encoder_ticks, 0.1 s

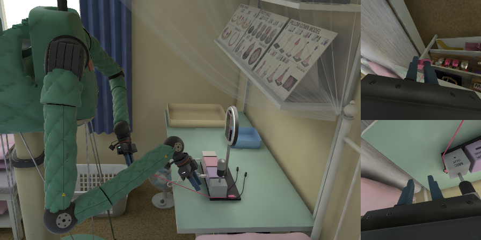R joints -8 25 -13 127 -1 -87 45, 586 -310 137, 51 -21 -83, 38 93 0, 33. L joints 36 52 -103 128 7 -35 63, 328 44 35, 18 -64 -75, 68 63 -37, 15. Torso joints 873. Base. Camera 213 -1445 959, 22 89 -40, 98 -22 5
1958,2336,1899,3491,2037,1059,2560,33,2453,2642,880,3510,2125,1650,2765,15,873,0,0,2048

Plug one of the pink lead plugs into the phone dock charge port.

1983,2318,1858,3448,2027,1072,2559,33,2468,2626,879,3503,2154,1633,2764,0,874,0,0,2048
